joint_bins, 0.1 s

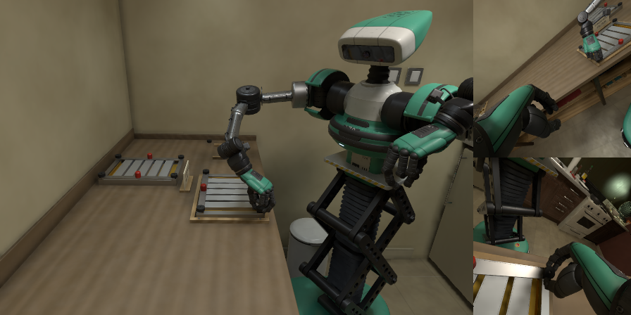R joints 88 36 -102 87 124 -69 -88, 423 -62 48, 0 0 -100, -61 79 0, 20, tips 15 29 124, 24 65 125, 6 64 125, -10 40 64, -21 39 58. L joints 70 115 -46 136 115 -62 -2, 327 310 285, -1 0 -100, -88 48 1, 16, tips 15 -31 125, 23 -62 126, 7 -62 126, -10 -40 66, -21 -39 59. Torso joints 302. Base. Camera 944 626 573, -49 -79 -38, -86 52 3

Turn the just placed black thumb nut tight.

134 140 120 147 114 157 170 11 128 128 128 127 128 128 128 127 128 128 128 127 128 128 127 128 128 128 128 128 128 128 42 128 128 128 128 128 128 128 128 128 128 128 128 128 128 128 128 128 128 128
